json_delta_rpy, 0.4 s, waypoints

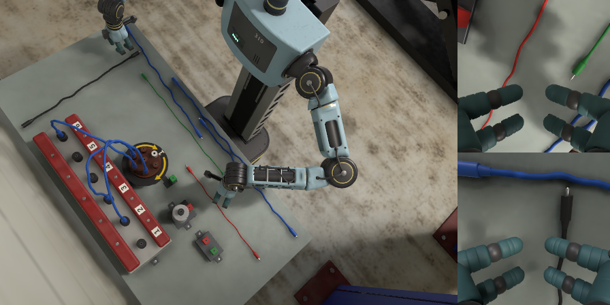R 359 -422 41, 0 1 -100, -2 100 1, 20, tips 19 -18 109, 19 18 109, -19 18 109, -19 -18 109. L 399 295 66, 0 1 -100, -88 -47 -1, 20, tips 19 19 110, 19 -18 109, -19 -18 109, -19 18 109. Base. Camera 719 375 1263, -33 -14 -93, -76 63 17

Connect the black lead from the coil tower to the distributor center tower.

{"right": {"position": {"x": -0.2, "y": 10.0, "z": 4.4}, "rotation": {"roll": -0.7, "pitch": 0.0, "yaw": 0.0}, "thumb": {"thumb_x": 0.0, "thumb_y": 0.1, "thumb_z": 0.0}, "index": {"index_x": 0.0, "index_y": 0.4, "index_z": 0.4}, "middle": {"middle_x": 0.0, "middle_y": -0.2, "middle_z": -0.1}, "ring": {"ring_x": 0.0, "ring_y": 0.0, "ring_z": 0.1}}, "left": {"position": {"x": 0.1, "y": 9.5, "z": -3.8}, "rotation": {"roll": -0.7, "pitch": 0.0, "yaw": 0.0}, "thumb": {"thumb_x": 0.0, "thumb_y": 0.5, "thumb_z": -0.3}, "index": {"index_x": 0.0, "index_y": 0.1, "index_z": -0.1}, "middle": {"middle_x": 0.0, "middle_y": 0.2, "middle_z": -0.1}, "ring": {"ring_x": 0.0, "ring_y": 0.1, "ring_z": -0.3}}, "base": {"forward": -1.1, "left": 41.1, "turn_left": 0.2}}
